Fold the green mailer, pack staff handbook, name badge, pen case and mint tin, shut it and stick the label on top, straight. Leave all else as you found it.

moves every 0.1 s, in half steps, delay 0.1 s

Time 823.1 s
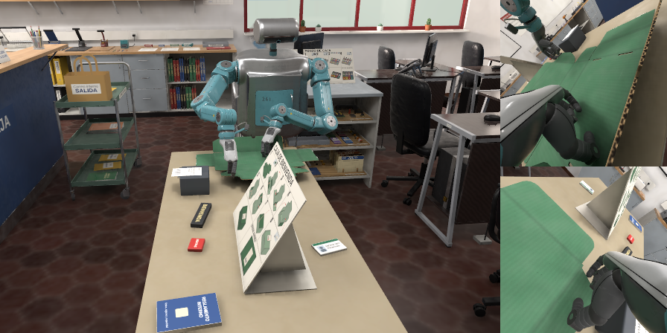C523 R481668629497597524512524404031t516517607i515582609m506544574e447620705 L520681706499600501539500592028t516483606i516423607m506457574e595656751

R505500507
R502512484i502484496
R499522466i503484496
R498548470
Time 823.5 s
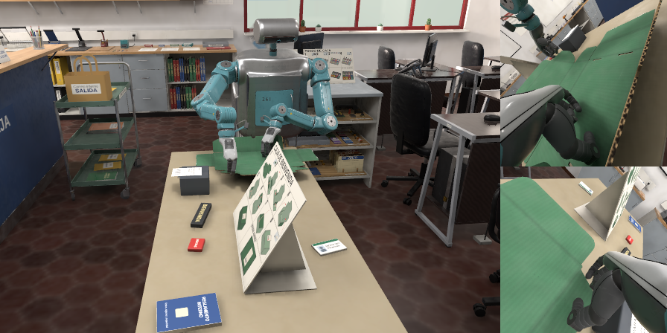C523 R481667627497597525512525404026t516517607i517573606m506544574e447619704 L520681706500600501539500592028t516483606i516423607m506457574e595656751

R497572484i500497499
R497570493i498508503
R499546498i498510503 Li498490504
R502522506i499509502
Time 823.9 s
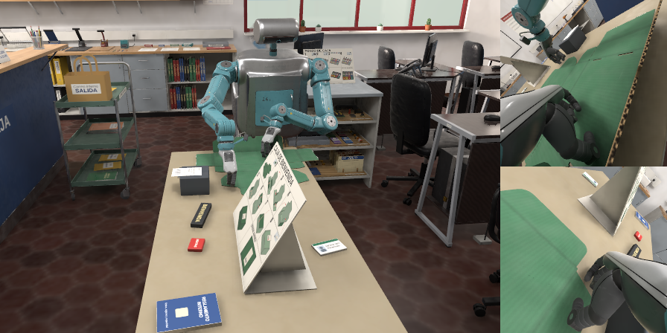C523 R481679624497597526513526404025t516517607i517570606m506544574e455621703 L520681706499600500539500592029t516483606i516421608m506457574e595656751

R502510514 Li498491504
R503504518
R504504520 Li499492504
Ri500498501
